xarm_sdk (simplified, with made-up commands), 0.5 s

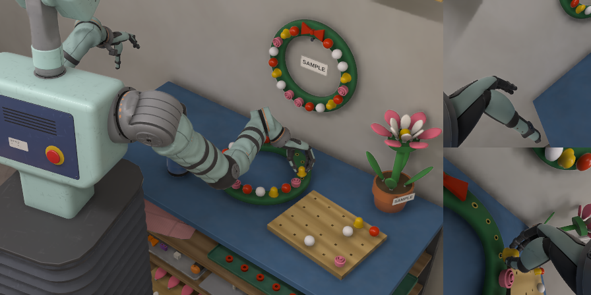R 521 -455 750, -20 -26 -94, 55 -83 11, 15, tips 13 24 104, 20 51 105, 4 52 106. L 570 146 970, 25 -5 -97, -95 16 -26, 81, tips 13 10 103, 18 -89 104, 3 -90 105. Base. Camera -930 -814 2021, 72 31 -63, 39 -92 0
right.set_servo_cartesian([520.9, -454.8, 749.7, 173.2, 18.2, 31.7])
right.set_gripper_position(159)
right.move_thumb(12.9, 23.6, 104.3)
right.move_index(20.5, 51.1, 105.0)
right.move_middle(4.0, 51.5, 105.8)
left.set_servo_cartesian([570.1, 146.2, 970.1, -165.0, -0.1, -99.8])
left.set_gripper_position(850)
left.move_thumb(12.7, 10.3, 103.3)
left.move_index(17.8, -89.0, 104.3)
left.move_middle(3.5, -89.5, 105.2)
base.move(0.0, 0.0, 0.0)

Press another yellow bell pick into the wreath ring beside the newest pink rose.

right.set_servo_cartesian([520.6, -456.3, 738.4, 173.2, 18.2, 31.8])
right.set_gripper_position(3)
right.move_thumb(14.4, 45.0, 96.5)
right.move_index(18.3, 40.2, 101.0)
right.move_middle(4.2, 39.2, 100.1)
left.set_servo_cartesian([570.2, 146.1, 970.1, -165.0, -0.2, -99.8])
base.move(-0.1, 0.0, 0.0)
